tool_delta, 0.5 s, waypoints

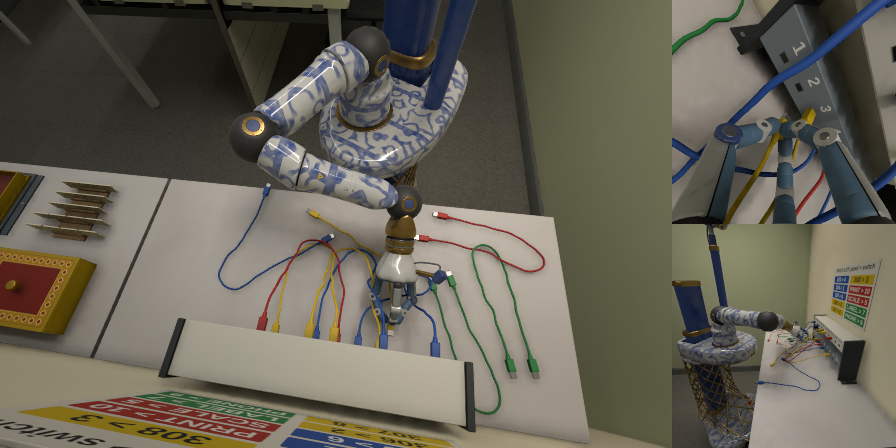R 86 694 95, -10 53 -84, -89 -43 -16, 5, tips 0 -14 145, 3 1 144, -13 9 146. Base. Camera 1566, -5 90 42, 100 5 0

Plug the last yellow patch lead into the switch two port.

R505499507500500500495t500508496i492495495m511492494 B500500500
